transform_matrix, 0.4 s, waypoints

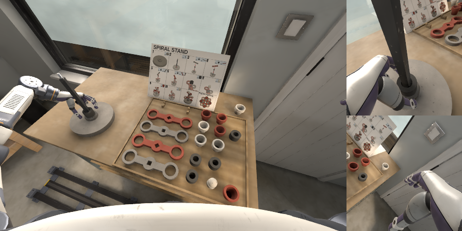R 304 -450 349, 0 0 -100, 100 0 0, 96, tips 15 -12 123, 21 106 124, 4 106 125, -13 107 122, -28 104 102. L 560 440 72, -30 -36 -88, -78 62 1, 71, tips 15 -4 125, 24 -90 126, 6 -89 125, -10 -40 66, -22 -40 59. Base. Head 0 52. Camera 125 0 593, 62 0 -79, 0 -100 0
right matrix: 0.000 1.000 0.000 0.304 1.000 0.000 0.000 -0.450 0.000 0.000 -1.000 0.349; gripper: 0.096; thumb: 0.015 -0.012 0.123; index: 0.021 0.106 0.124; middle: 0.004 0.106 0.125; ring: -0.013 0.107 0.122; little: -0.028 0.104 0.102
left matrix: -0.543 -0.784 -0.301 0.560 -0.696 0.621 -0.360 0.440 0.469 0.013 -0.883 0.072; gripper: 0.071; thumb: 0.015 -0.004 0.125; index: 0.024 -0.090 0.126; middle: 0.006 -0.089 0.125; ring: -0.010 -0.040 0.066; little: -0.022 -0.040 0.059
base: 0.000 0.000 0.000
head: 0.000 0.908

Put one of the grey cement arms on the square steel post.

left matrix: -0.544 -0.784 -0.300 0.590 -0.696 0.621 -0.361 0.460 0.469 0.013 -0.883 0.112; index: 0.024 -0.089 0.126; little: -0.021 -0.039 0.059
head: -0.003 0.907
